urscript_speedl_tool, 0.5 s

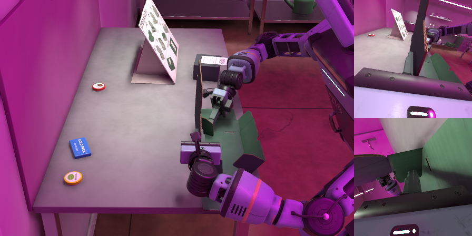R 131 845 1279, -41 45 -79, 21 89 40, 0. L 78 738 1067, 1 0 100, 100 3 -1, 3. Base. Camera 888, 1 54 84, 100 -2 0

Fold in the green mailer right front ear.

speedl(in_tool([-0.001, 0.068, -0.160, -0.34, -0.45, -0.29]), a=5) # right
rq_move(254) # right
speedl(in_tool([0.000, 0.000, 0.000, 0.00, 0.00, 0.00]), a=5) # left
rq_move(255) # left
set_base([0.000, 0.000, 0.000])
